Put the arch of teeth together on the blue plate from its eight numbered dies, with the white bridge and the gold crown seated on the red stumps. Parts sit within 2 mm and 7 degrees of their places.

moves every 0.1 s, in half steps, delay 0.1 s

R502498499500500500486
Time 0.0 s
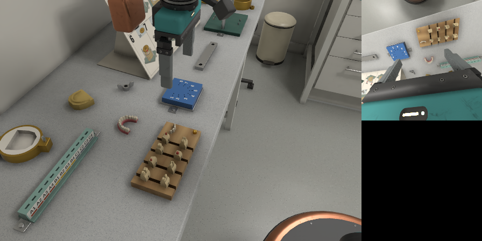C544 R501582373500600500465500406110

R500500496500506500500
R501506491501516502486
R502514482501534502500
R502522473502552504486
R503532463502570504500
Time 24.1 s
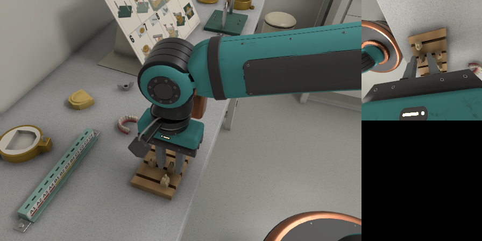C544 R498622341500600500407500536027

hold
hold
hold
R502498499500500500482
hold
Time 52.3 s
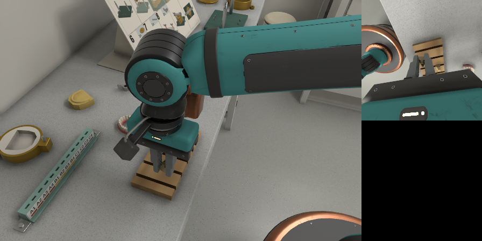C544 R495613335500600500408500540014

R520496649500558500500
R522498652502560499500
R524498652502560499500
R524498653503560500500
R522500652503560500500
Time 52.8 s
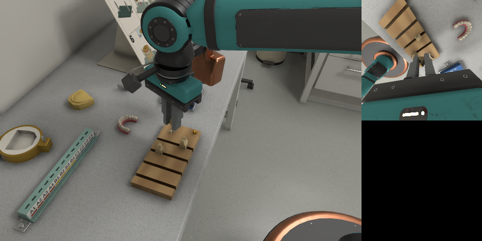C544 R499611365500600499432501573014

R523500652503560500500
R522504646501558498500
R519518623501548498500
R514536591500536500500
R508546551502522501500
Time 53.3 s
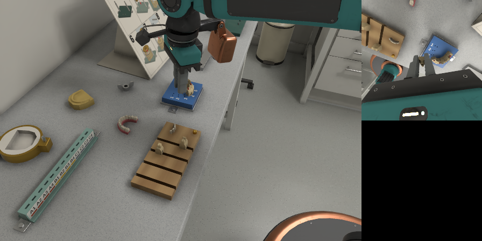C544 R504612396500600499468501595014

R504546522
R503530505
hold
hold
hold
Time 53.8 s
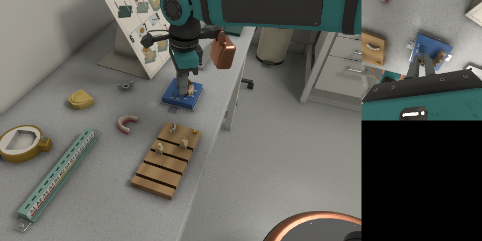C544 R505620403500600500477500597014

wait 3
R501496496
hold
hold
R500498498
hold
hold
R502498499
R506500499
R506502499
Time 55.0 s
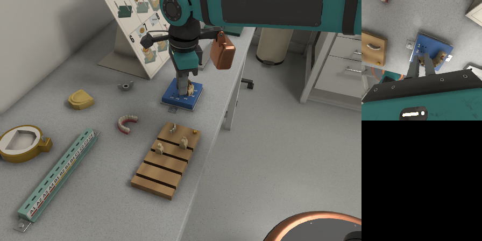C544 R504620403500600500477500597014

R506504501
R502506500
R502510500
R500510498
R500510498
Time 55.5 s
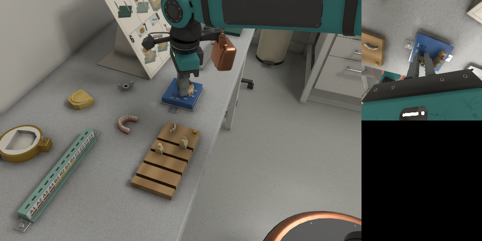C544 R505621403500600500477500597014

R500510498
R500508498
R500506498
hold
hold
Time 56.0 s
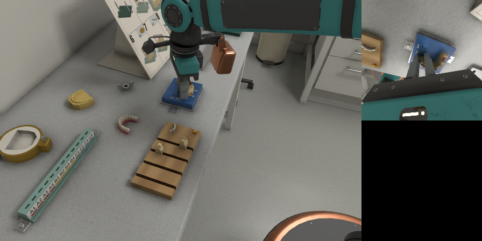C544 R505623403500600500477500597014

R500498498
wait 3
R500498498500500500510
R500498498500500500507
hold
hold
R502492499
R502480499
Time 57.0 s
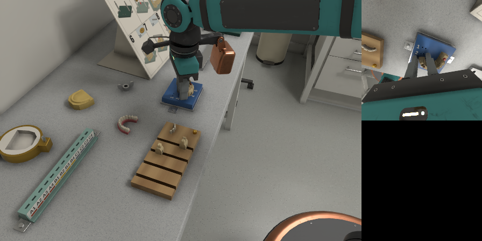C544 R505623403500600500477500597021

R501462494500498500500
R502440484500492500500
R501434461500478500505
R502452426500456500500
R501478394500436500500
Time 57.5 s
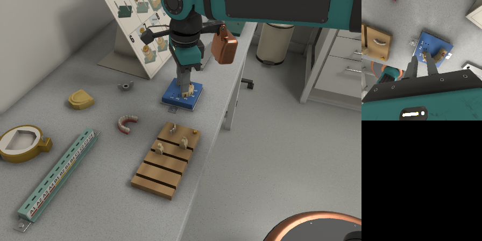C544 R505614400500600500470500596027

R500496375500424500500
R500500369500420500500
R500500371499420502500
R500502375499422502500
R501502387499430501500
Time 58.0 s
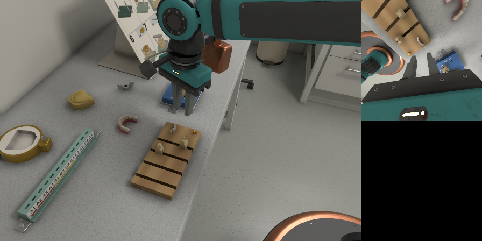C544 R505613374500600500425500566026

R502506408500444500500
R502514438500462500500
R502520463498478501500
R502516484498490501500
hold
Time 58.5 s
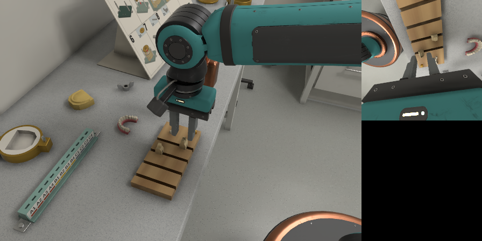C544 R505616358500600500407500537026

hold
hold
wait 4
R502512499
R502526499
R502536499
